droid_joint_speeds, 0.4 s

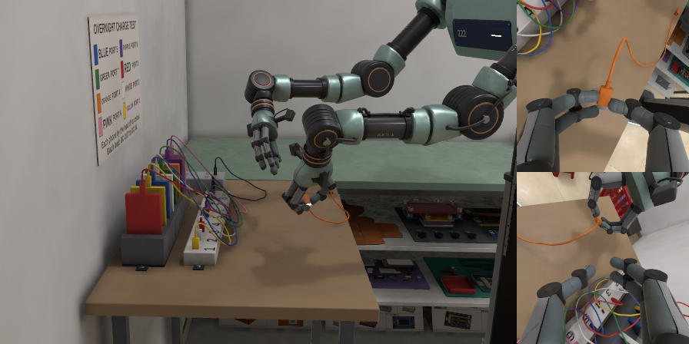R joints 37 -2 55 44 -88 -52, 621 -53 1039, 5 72 -69, 58 54 61, 19, tips 0 -19 145, 12 18 147, -12 18 146. L joints 31 -7 60 24 -93 22, 563 63 973, -7 -49 -87, -95 -24 21, 10, tips 0 15 129, 12 -12 130, -12 -12 130. Torso joints 908. Base. Camera 966 1229 1398, -23 -93 -27, -97 24 1

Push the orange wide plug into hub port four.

[0.16, -0.07, -0.30, -0.04, 0.13, -0.06, 0.84, 0.000, 0.000, 0.000, 0.000, 0.000, 0.000, 0.000, 0.000, 0.000, 0.18, -0.04, -0.36, 0.52, 0.24, 0.19, 1.00, 0.000, 0.000, 0.000, 0.000, 0.000, 0.000, 0.000, 0.000, 0.000, 0.000, 0.000, 0.000, 0.000]
